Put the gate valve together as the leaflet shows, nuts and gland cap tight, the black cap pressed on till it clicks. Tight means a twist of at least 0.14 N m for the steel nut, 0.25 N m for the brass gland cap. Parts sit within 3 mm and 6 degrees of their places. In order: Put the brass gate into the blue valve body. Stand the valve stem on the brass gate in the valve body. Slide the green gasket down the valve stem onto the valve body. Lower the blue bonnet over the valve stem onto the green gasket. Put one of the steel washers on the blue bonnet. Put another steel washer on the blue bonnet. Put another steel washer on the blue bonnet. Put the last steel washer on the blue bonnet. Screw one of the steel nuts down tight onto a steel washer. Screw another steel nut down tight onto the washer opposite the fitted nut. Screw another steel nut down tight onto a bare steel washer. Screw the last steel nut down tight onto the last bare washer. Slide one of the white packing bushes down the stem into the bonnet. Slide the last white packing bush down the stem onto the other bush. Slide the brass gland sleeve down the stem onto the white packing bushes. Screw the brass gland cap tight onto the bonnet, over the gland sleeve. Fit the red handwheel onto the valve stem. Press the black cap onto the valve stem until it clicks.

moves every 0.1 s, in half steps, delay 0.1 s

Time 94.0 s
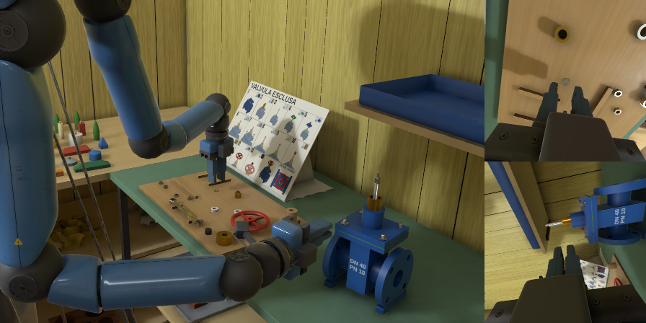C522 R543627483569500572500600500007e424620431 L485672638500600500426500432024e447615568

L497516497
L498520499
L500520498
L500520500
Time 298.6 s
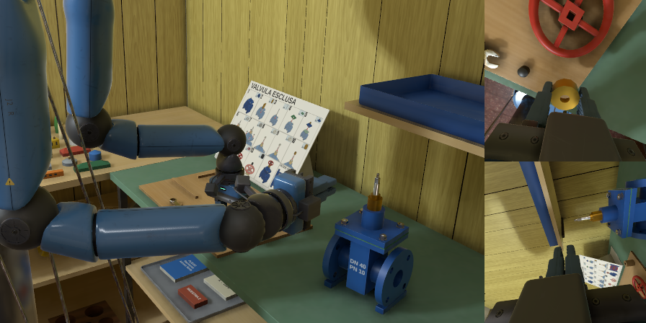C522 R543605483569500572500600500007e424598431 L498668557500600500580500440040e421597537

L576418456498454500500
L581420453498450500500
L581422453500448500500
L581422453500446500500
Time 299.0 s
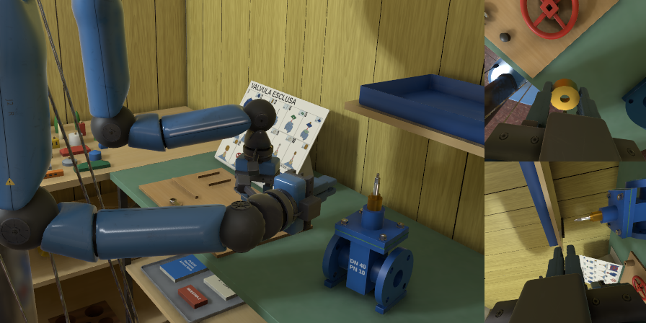C522 R543605483569500572500600500007e424598431 L515650547500600500596500472040e433598540

L581422451498446500500
L581424451498444499500
L583424453499444494500
L585424452497444488500
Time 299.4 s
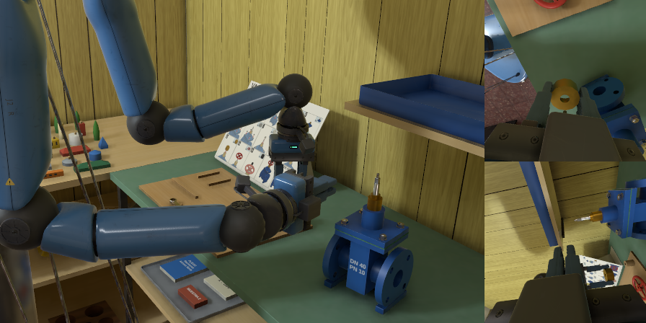C522 R543605483569500572500600500007e424598431 L533633537501600500599499514040e453596539

L587424452494446485500
L587426452493448487500
L586430450494450491500
L586442448495454497500
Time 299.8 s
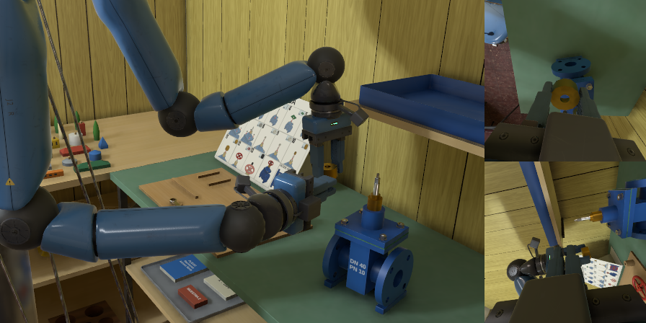C522 R543605483569500572500600500007e424598431 L552617526510600499585492552040e470589536

L583456451497460505500
L570474458499468511500
L555488466499476513500
L537496476500484510500
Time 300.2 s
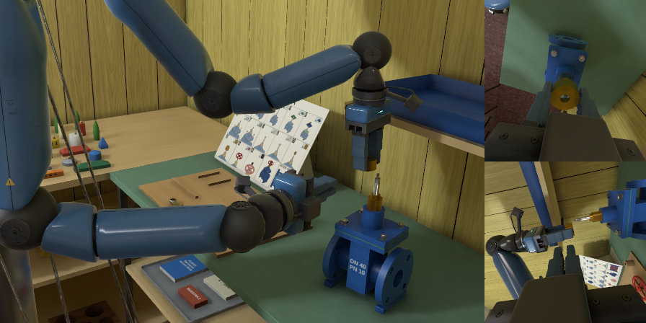C522 R543605483569500572500600500007e424598431 L569609516504600500567497574040e489577530

L522500488501492506500
hold
hold
L498498500500500500500
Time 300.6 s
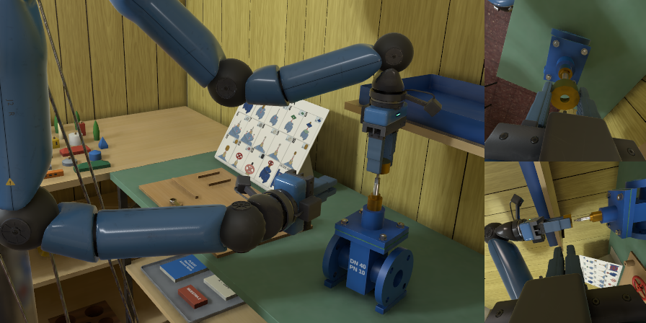C522 R543605483569500572500600500007e424598431 L573609513500600500563499578040e496570528

hold
L500502500
L500516500
L498532500
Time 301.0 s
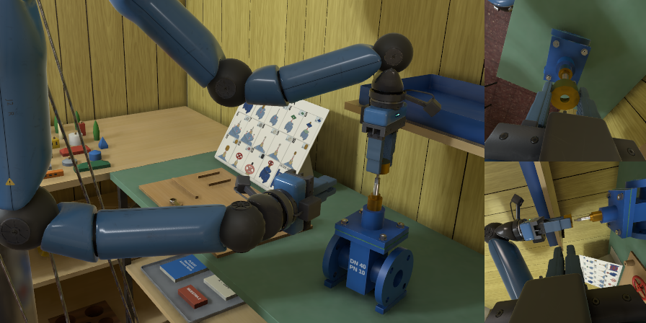C522 R543605483569500572500600500007e424598431 L573610513500600500563500578040e497570528

L496536501
L499532502
L498526500
L500520500
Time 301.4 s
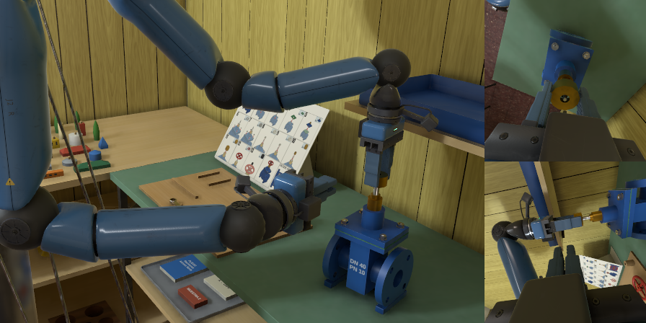C522 R543605483569500572500600500007e424598431 L573618514500600500563500578040e495571528

L500518500
L500516500
L500516500
L498514500
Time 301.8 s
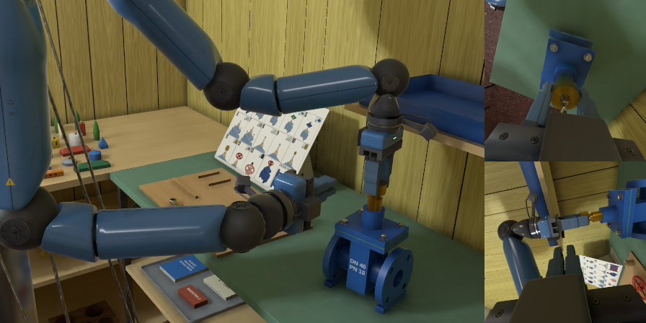C522 R543605483569500572500600500007e424598431 L573622513500600500563500578040e495572528

L498508500
hold
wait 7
L498502500
L498506500
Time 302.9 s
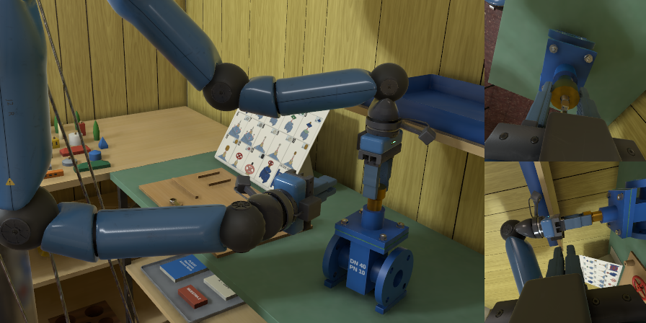C522 R543605483569500572500600500007e424598431 L573624513500600500563500578040e494572528

L498508500
L500508500
L500510500
hold
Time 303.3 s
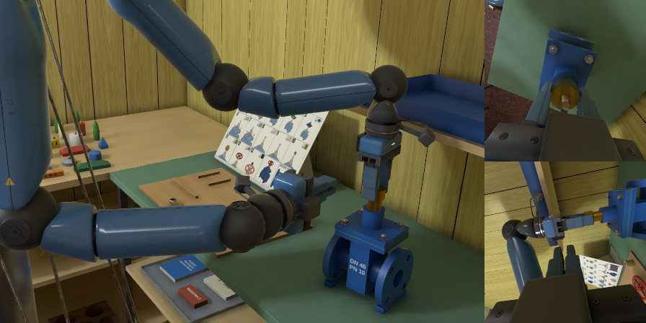C522 R543605483569500572500600500007e424598431 L573625514500600500563499578040e494572528

L500512500
hold
L502500500
hold
hold
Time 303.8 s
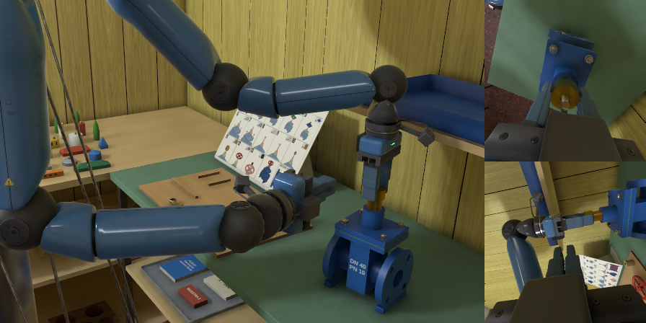C522 R543605483569500572500600500007e424598431 L573625513500600500563500578040e494572528

L498500500
hold
hold
L498500500
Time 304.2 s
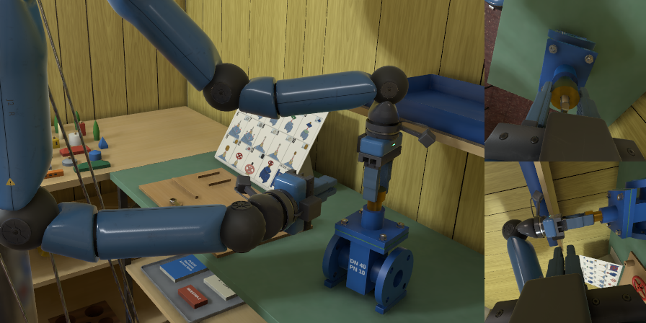C522 R543605483569500572500600500007e424598431 L573625513500600500563500578040e494572528

L498504500
L496504501
hold
L496498499
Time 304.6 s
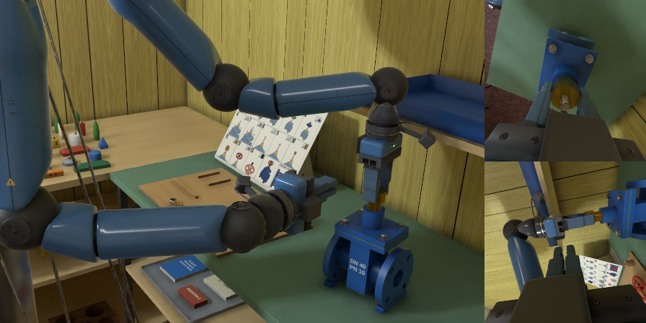C522 R544605483569500572500600500007e424598431 L573626513500600500563499578040e494573528

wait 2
L498498499
hold
L498498500
hold
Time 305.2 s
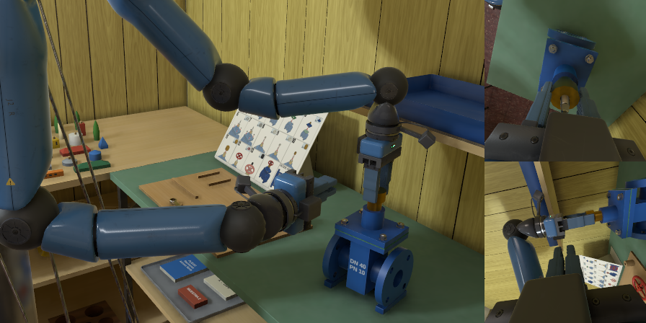C522 R543605483569500572500600500007e424598431 L573626513500600500563499578040e494572528

L497498503
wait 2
L494498501
hold
L496498499
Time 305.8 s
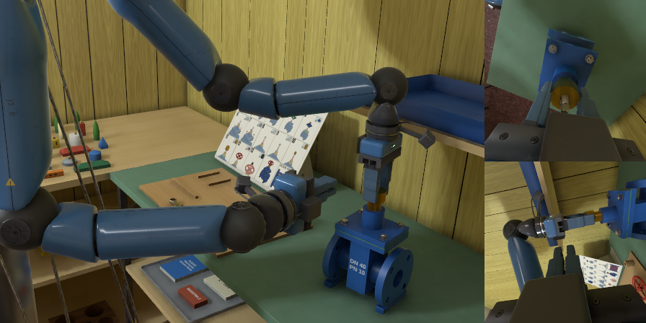C522 R544605483569500572500600500007e424598431 L573626513500600500563499578040e494573528

hold
hold
L496498501
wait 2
L496500501
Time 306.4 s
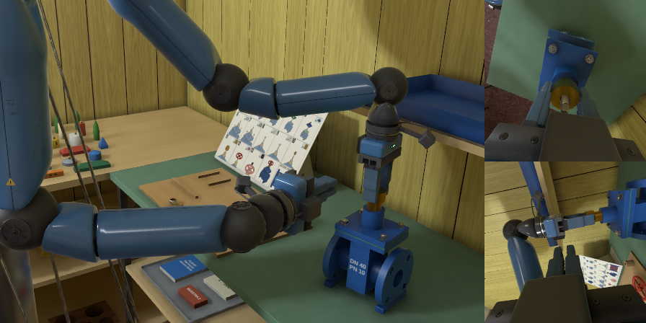C522 R544605483569500572500600500007e424598431 L573626513500600500563499578040e494573528

L496502501
L496504501
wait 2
L496500501500546500500
L496498501500590502500
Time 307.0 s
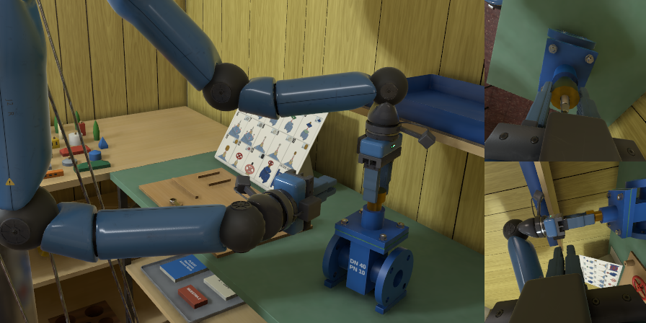C522 R543605483569500572500600500007e424598431 L573626513500600500566499575040e494572528

L496498501500606502500
L496498501500610500500
L496498501500608500500
L498498500500608502500
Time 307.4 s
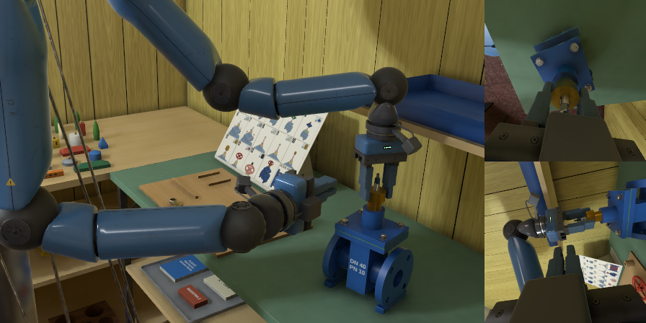C522 R544605483569500572500600500007e424598431 L573626513500600500599500514040e494573528

L498498500500608502500
L498498500500608500500
L498498500502608500500
L498498500502608500500
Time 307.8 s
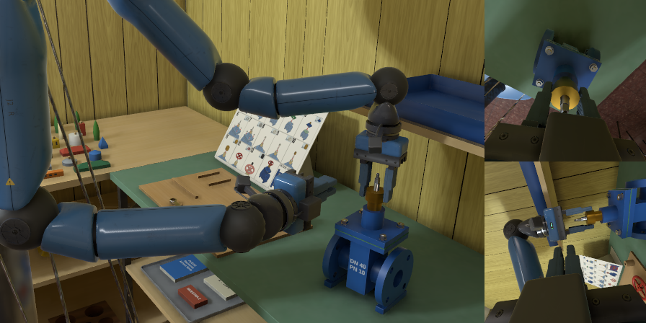C522 R543605483569500572500600500007e424598431 L573626513500600500571500429040e494572528

L498498500502608500500
L498498500502608500500
L498498500502608500500
L498498500502608500500
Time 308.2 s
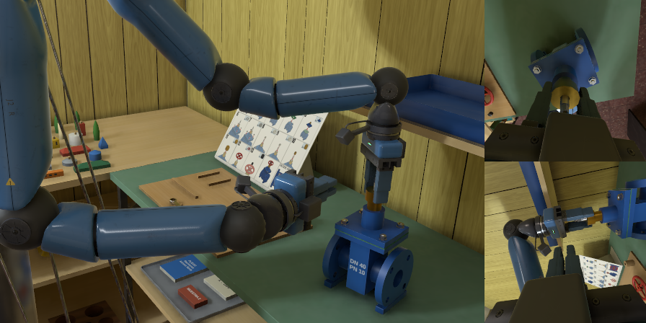C522 R543605483569500572500600500007e424598431 L573626513500600500507500400040e494572528

L498498500502608500500
L498498500502608500500
L498498499502608500500
L498498499502608500500
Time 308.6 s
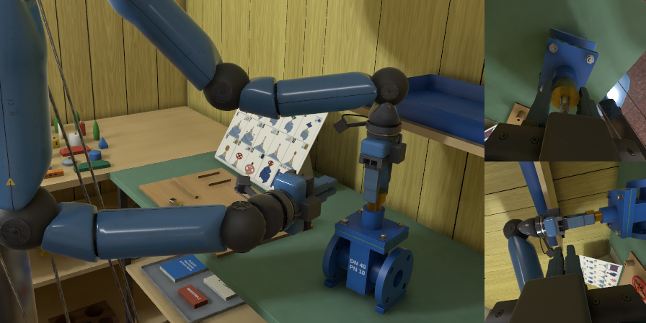C522 R543605483569500572500600500007e424598431 L573626513500600500431499427040e494572528

L498498499500608498500
L498498499500602498510
L498498499502562500508
L498498499501522498500
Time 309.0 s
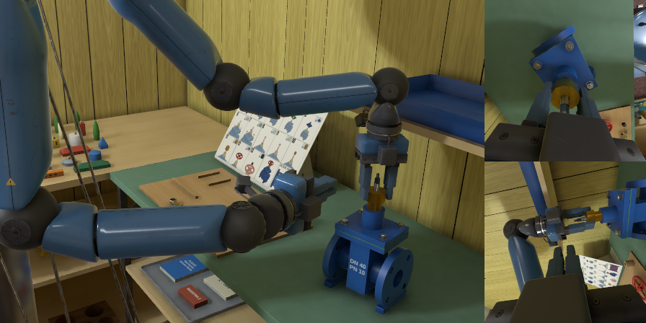C522 R544605483569500572500600500007e424598431 L573626513499600500400499499040e494572528

L498498499500504498500
L500498500500492500500
L500500502500452500500
L500502502500410500500
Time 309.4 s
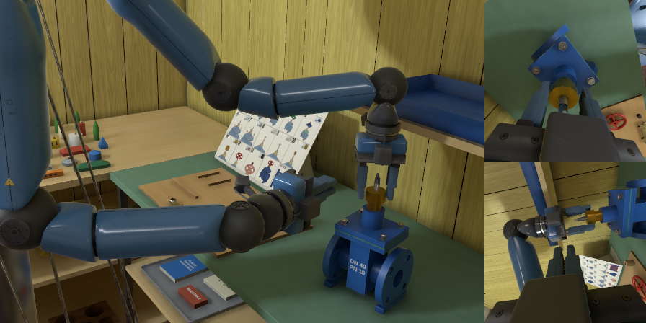C522 R543605483569500572500600500007e424598431 L572626513500600500400500506048e494572528

L500500500500390500500
L500498500500388500500
L500498500500388500500
L498500500500388500500
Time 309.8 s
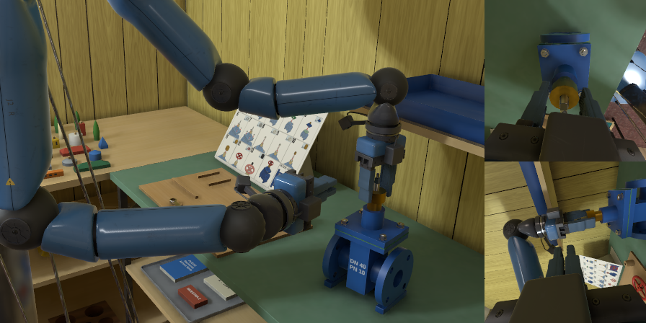C522 R543605483569500572500600500007e424598431 L573626513500600500423500436048e494572528

L500500500500388500500
L500500500500388500500
L500498500500388500500
L500498500500388498500
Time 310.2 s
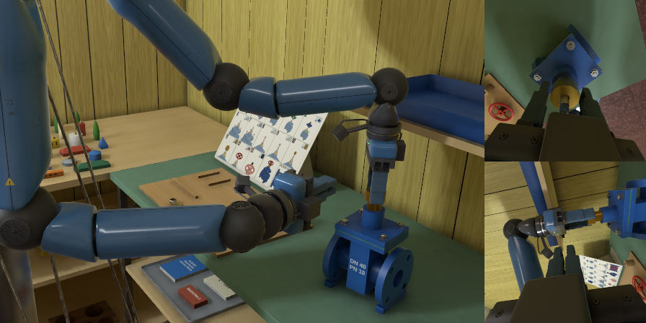C522 R543605483569500572500600500007e424598431 L573626513500600501509501400048e494572528

L500500500500388498500
L498500500498386500500
L498500500498388500500
L500500500500388500500
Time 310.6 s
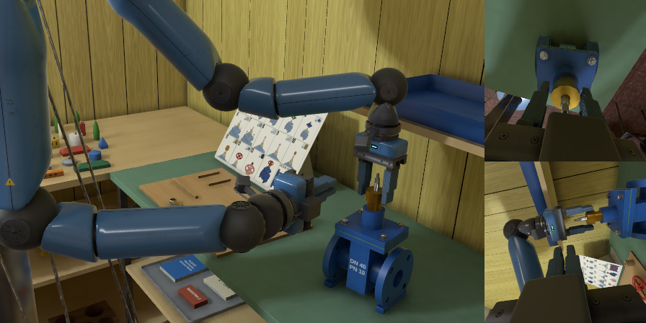C522 R543605483569500572500600500007e424598431 L573626513500600500575500433048e494572528

L500500500500388500500
L500498500500388500500
L500498500500388500500
L500500500500390500489
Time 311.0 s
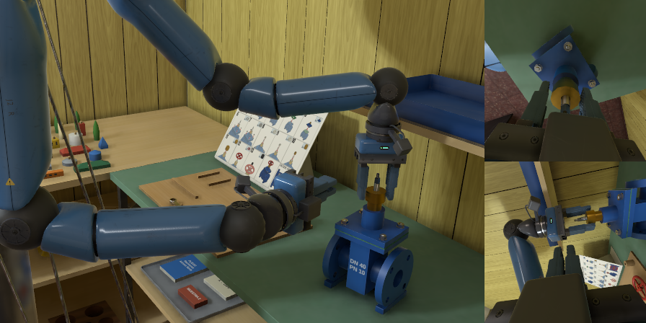C522 R543605483569500572500600500007e424598431 L573626513500600500599500513048e494572528

L500500500500398500500
L500498500500414500500
L500498500500448500500
hold
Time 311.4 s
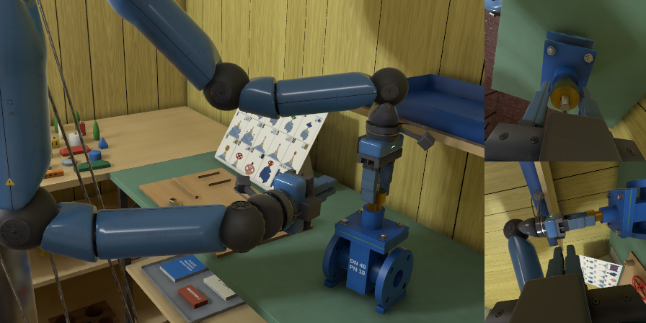C522 R543605483569500572500600500007e424598431 L573626514499600500560500580041e495572528

hold
L498500499500500498495
hold
hold
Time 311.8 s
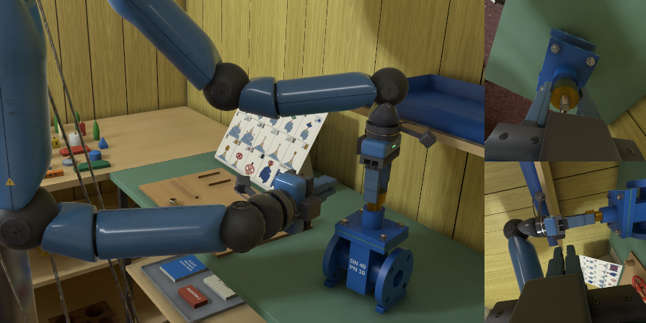C522 R543605483569500572500600500007e424598431 L573626514500600500557500582041e494572528

hold
L498500500500548500500
L498500500502596500500
L498500499502612500500
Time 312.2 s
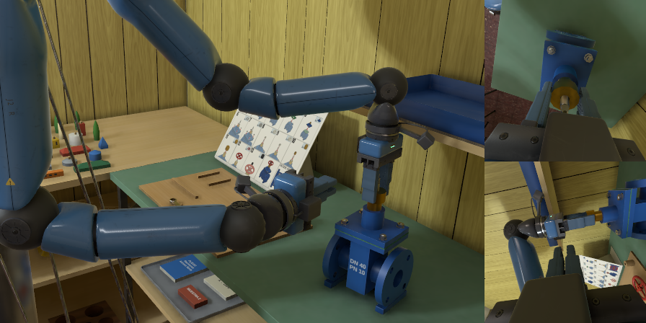C522 R543605483569500572500600500007e424598431 L573626514500600500582500558041e494572528

L498500499500612500500
L498500499500612500500
L498500499500612500500
L498500499500612500500
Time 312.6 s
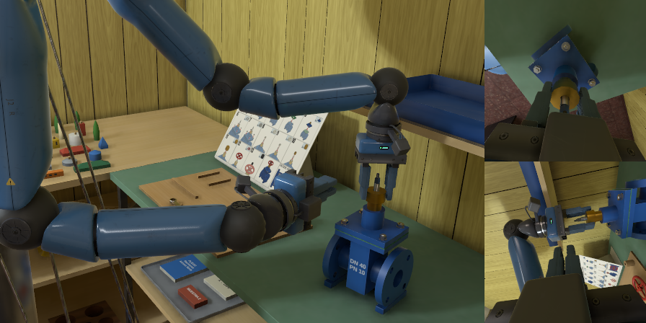C522 R543605483569500572500600500007e424598431 L573626514500600500597500476041e494572528

L498500499500612500500
L498500499500612500500
L496500499500612500500
L496500499500612500500
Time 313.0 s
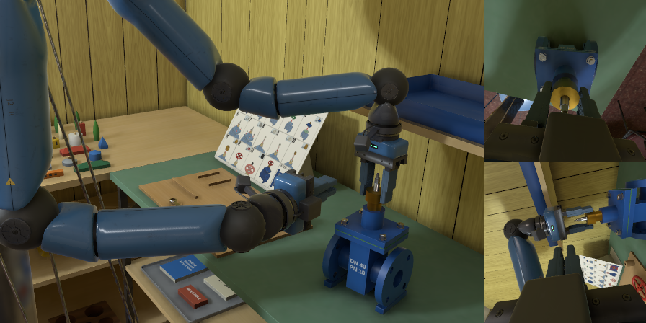C522 R543605483569500572500600500007e424598431 L573626514500600500556500417041e494572528

L496500499500612500500
L496500499500612500500
L496500499500612500500
L496500501502612500500
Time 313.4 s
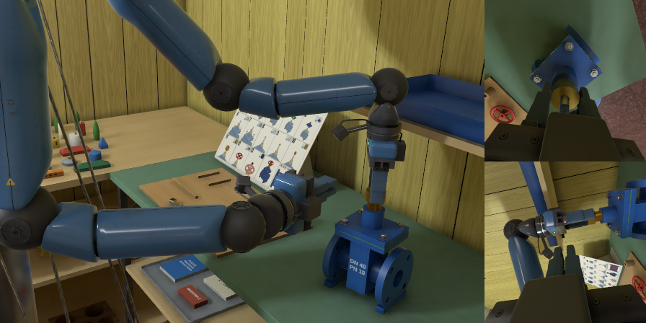C522 R543605483569500572500600500007e424598431 L573626513500600500474500403041e494572528

L496500501502612500500
L496500501502612500500
L496500501502612500500
L496500501502612500500
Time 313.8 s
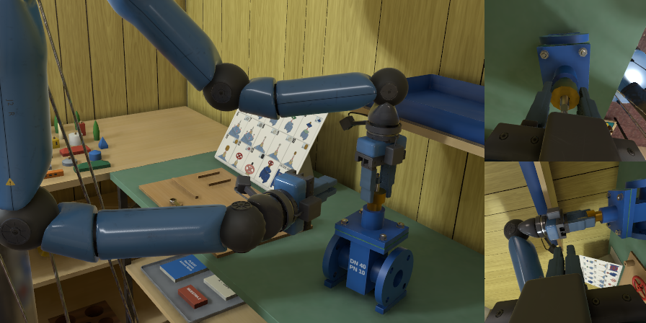C522 R543605483569500572500600500007e424598431 L573626513500600499410500456041e494572528

L496500501502604500510
L496500501502566500507
hold
L498500500500504500500
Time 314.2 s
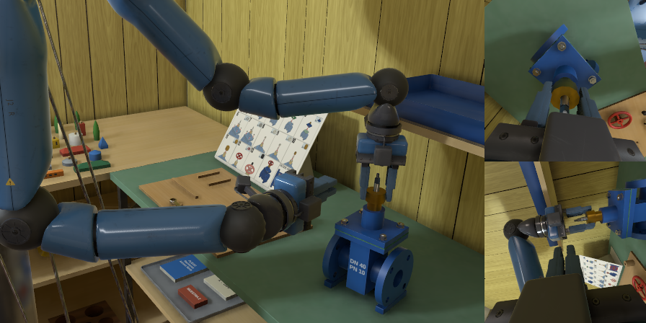C522 R543605483569500572500600500007e424598431 L573626513500600500401500515048e494572528

hold
hold
L500498500500490500500
L500498500500452500500
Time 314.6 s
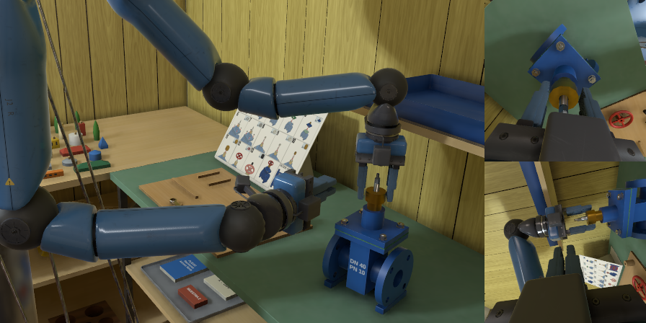C522 R543605483569500572500600500007e424598431 L573626513500600500401500515048e494572528

L500500500500410500500
L498500500500392500500
L498500500500388500500
L500500500500388500500
